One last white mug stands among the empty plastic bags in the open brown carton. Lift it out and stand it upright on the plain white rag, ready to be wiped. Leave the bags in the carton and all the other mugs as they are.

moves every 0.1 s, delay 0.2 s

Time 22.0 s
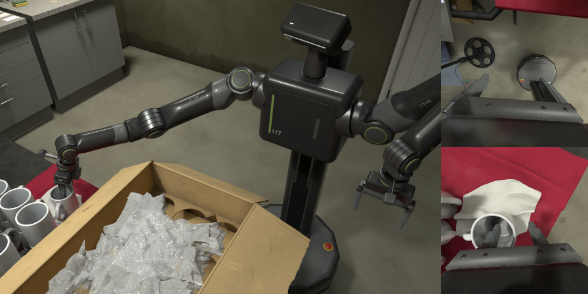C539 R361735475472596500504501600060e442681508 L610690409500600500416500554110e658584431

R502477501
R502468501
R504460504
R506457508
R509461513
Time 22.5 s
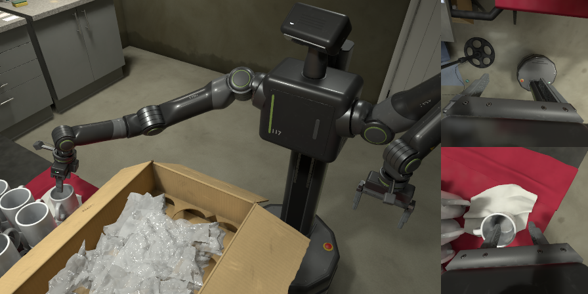C539 R361723475472596500504501600060e441679509 L610690409500600500416500554110e658584431

R510466517
R510473517
R509480514
R507487510
R505491506
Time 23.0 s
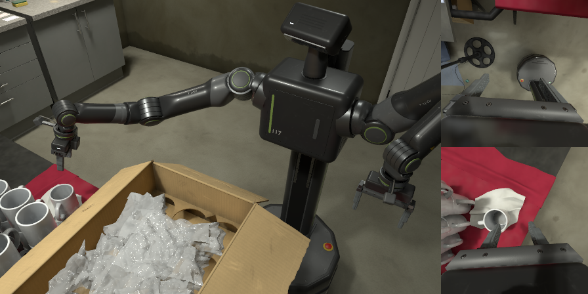C539 R365705482471596500504501600060e439677520 L610690409500600500416500554110e658584431

R503495503
hold
hold
hold
hold
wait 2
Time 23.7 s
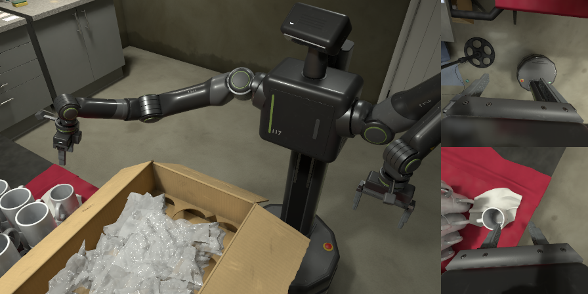C539 R367702485472596500504501600060e438676524 L610690409500600500416500554110e658584431

R500499500
hold
hold
hold
hold
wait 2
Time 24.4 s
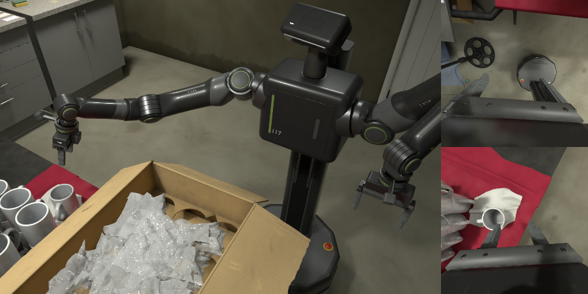C539 R366702484472596500504501600060e438676523 L610690409500600500416500554110e658584431

hold
hold
hold
hold
hold
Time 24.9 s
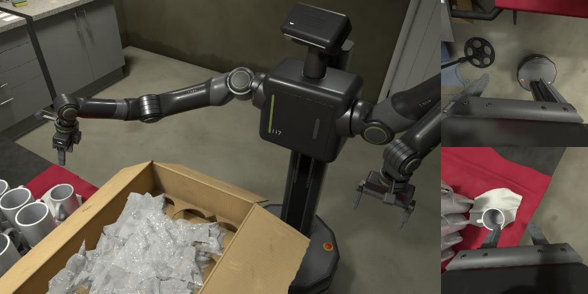C539 R366702484472596500504501600060e438676523 L610690409500600500416500554110e658584431

done
